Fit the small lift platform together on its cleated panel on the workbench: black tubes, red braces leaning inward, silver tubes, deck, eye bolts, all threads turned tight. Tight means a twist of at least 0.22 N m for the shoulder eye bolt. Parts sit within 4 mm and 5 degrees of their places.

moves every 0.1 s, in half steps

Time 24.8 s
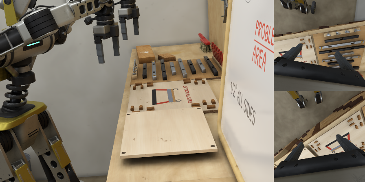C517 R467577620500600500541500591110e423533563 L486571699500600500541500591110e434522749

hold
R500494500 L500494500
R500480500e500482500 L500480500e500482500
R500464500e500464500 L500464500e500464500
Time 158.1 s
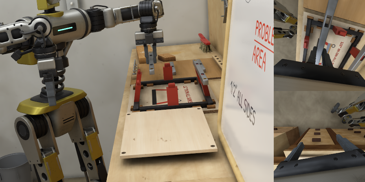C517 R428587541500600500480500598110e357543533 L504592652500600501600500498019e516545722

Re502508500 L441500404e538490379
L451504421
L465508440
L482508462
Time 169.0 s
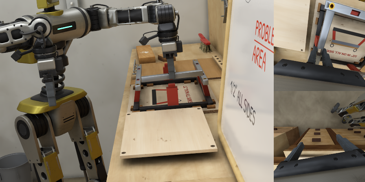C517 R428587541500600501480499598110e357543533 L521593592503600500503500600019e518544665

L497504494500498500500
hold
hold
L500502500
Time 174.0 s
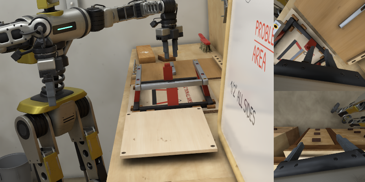C517 R428587541500600501480499598110e357543533 L528594684500600500585500552035e499546746

L510512620500538500500
L510512620502538500500e416496556
L510514622502540500500e419500546
L512514621500540500500e422498537
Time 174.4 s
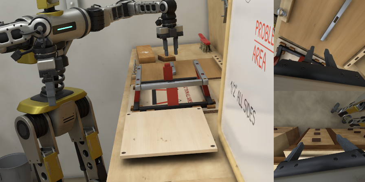C517 R428587541500600501480499598110e357543533 L530596707500600500595500530035e480544759

L509514618500538500500e434496526
L508518608502534500500e448498518
L509524594502530500500
L506534568500524500500
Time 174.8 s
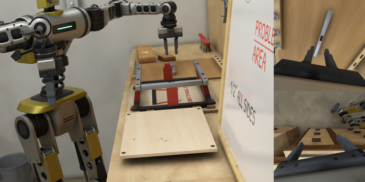C517 R428587541500600501480499598110e357543533 L532601732499600500600501503035e468544763

L503542544500516500500
L502544520
L501542506
L500532500
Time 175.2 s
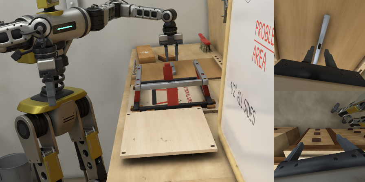C517 R428587541500600501480499598110e357543533 L532611736499600500600501498035e466543763

L500520500
L500510500
hold
hold
hold
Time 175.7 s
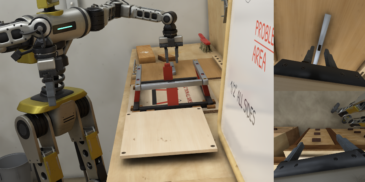C517 R428587541500600501480499598110e357543533 L532613736499600500600501498035e467543763

L500510498
L500522498
L500530500
L502534500e506508499
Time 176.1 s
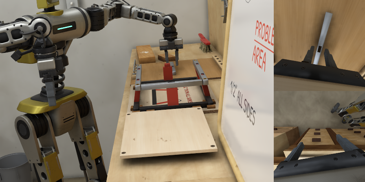C517 R428587541500600501480499598110e357543533 L532617736499600500600501498035e468543763

L502526500
L500514498500500498500
hold
hold
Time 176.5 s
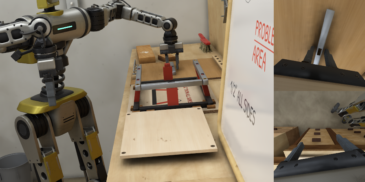C517 R428587541500600501480499598110e357543533 L532621736500600500600500498035e468544763

L500500502
L500500502500500500465
L500500500
hold
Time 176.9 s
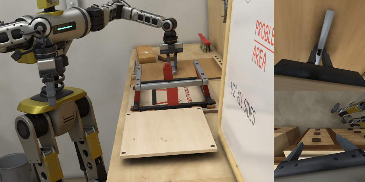C517 R428587541500600501480499598110e357543533 L532621736500600500600500498019e468544763

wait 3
L500494500
L500486498
L499472492500496500500
L498460482500488500500
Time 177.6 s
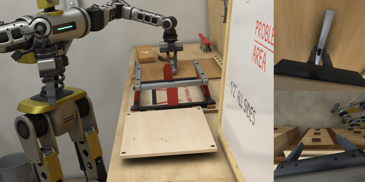C517 R428587541500600501480499598110e357543533 L532618735500600500600500499019e468544763

L494452462500474500500
L491450443500460500500
L489454421498446500500
L487458405498436500500e535510490
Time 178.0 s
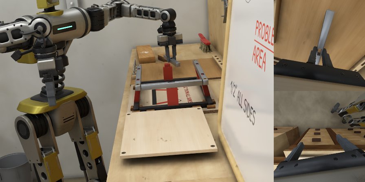C517 R428587541500600500480499598110e357543533 L530607723501600499596499527019e470543763

L484460399498430500500
L486460397498428500500
L486460397498428500500
L486460397498428498500
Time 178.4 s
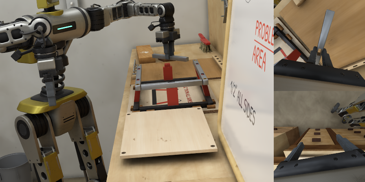C517 R428587541500600500480500598110e357543533 L527599701501600499570500572019e481545758

L484460397498428498500
L484462399498428498500
L487470407498434500500
L489482421500444500500
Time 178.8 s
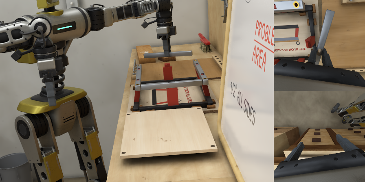C517 R428587541500600500480499598110e357543533 L524591680503600500525500597019e498545747

L491496443500458498500
L496508464498472498500
L498514482498486500500
L500514496
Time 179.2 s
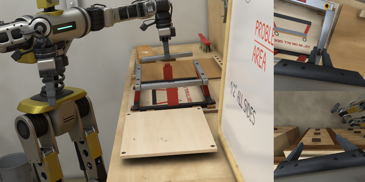C517 R428587541500600501480499598110e357543533 L523592671504600500503500600019e504545740

L500508500
hold
hold
L500502500
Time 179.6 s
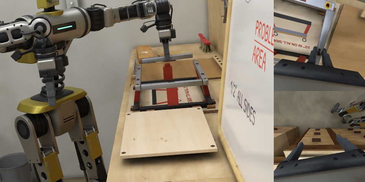C517 R428587541500600501480499598110e357543533 L523593670504600500502500600019e504546740

L500504500
L500506502
L500508502
L498506502
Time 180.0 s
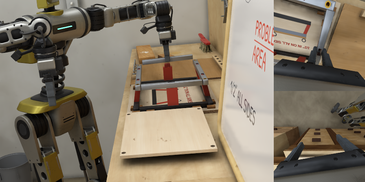C517 R428587541500600501480499598110e357543533 L523595671503600500503500600019e504546741

L496502500
L496500500
L498500500500500502500
L498502500500500504500
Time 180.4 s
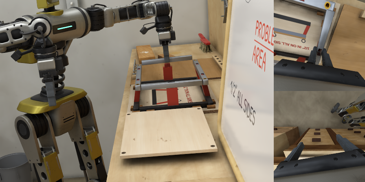C517 R428587541500600501480499598110e357543533 L522595671503600500502500600019e504546741

L498502500500500504500
L500502500500500504500
L502504500
L502506500
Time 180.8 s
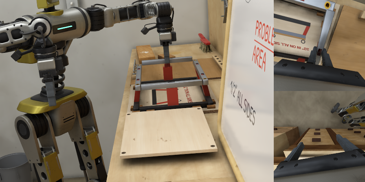C517 R428587541500600501480499598110e357543533 L522596671500600500502500600019e504546740

L500508500
L500512500
L500516500
L500514500
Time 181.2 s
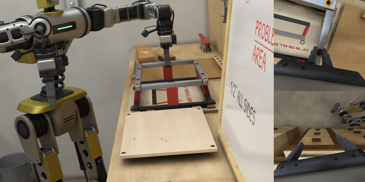C517 R428587541500600501480499598110e357543533 L522599671500600500502500600019e504546741

L500510500
hold
hold
hold
L500502500500500500513
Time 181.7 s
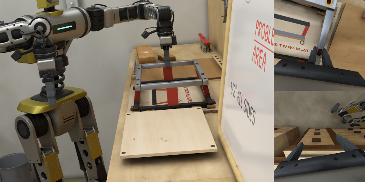C517 R428587541500600501480499598110e357543533 L522600671500600500502500600019e504547741

hold
hold
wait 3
L500494500
L500486500
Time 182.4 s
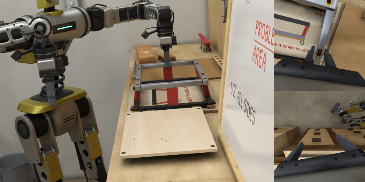C517 R428587541500600501480499598110e357543533 L522600671500600500502500600032e504547741

L500472500
L500462500
L500452500
L500448500
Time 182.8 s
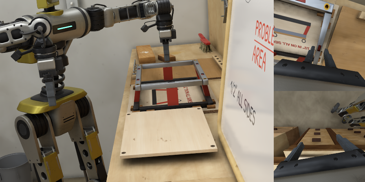C517 R428587541500600501480499598110e357543533 L522592671500600500502500600032e504546740

L500450500
L500458500
L500470498
L500482500
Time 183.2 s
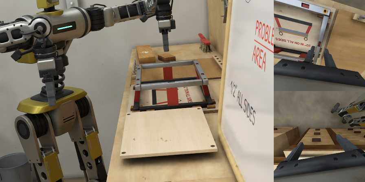C517 R428587541500600501480499598110e357543533 L522583671500600500503500600032e505544739

L500492500
L500498500
hold
hold
B500500498
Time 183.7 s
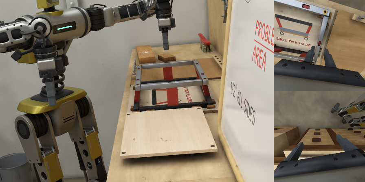C517 R428587541500600501480499598110e357543533 L522582671500600500502500600032e506544739

B500500491
B500500481
B500500470
R498500498 L500500498 B500500460
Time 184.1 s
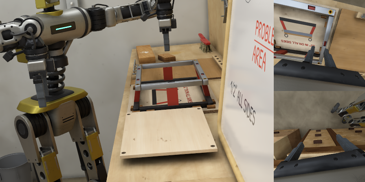C517 R420587539500600501487499599110e350543536 L523582663500600500509500600032e510544733

B500500451
B500500444
B500500437
L499500498 B500500431
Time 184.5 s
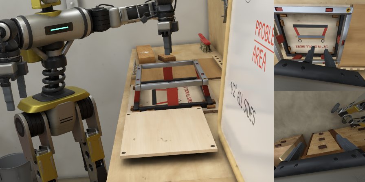C517 R402587538500600501502499600110e331543546 L523582644500600500524500597032e521544714

R498500501 B500500426
B500500423
B500500421
B500500420
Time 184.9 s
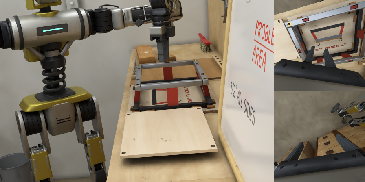C517 R371587543500600500528499596110e308543566 L516582614500600500549500587032e532544685

B500500421
B500500423
B500500426
B500500431
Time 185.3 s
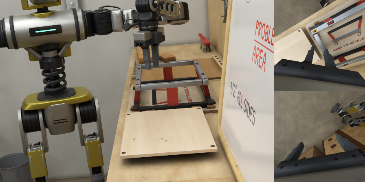C517 R346587553500600500549499587110e289543591 L503582589500600500567500574032e535544655

B500500437
B500500444
B500500452
R501500498 L502500501 B500500461
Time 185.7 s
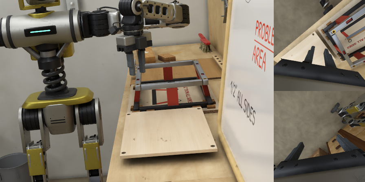C517 R330587564501600500562499578110e280543612 L491582574500600500578500562032e533544632

B500500470
L502500501 B500500480
B500500491
R503500499 L502500501 B504500498
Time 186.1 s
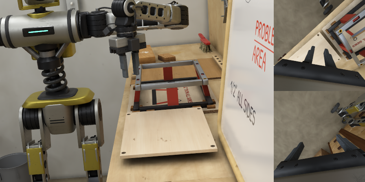C517 R326587568500600500566499575110e278543620 L487582570500600500582500558032e531544624

B515500500
B528500500
B540500500
B550500500
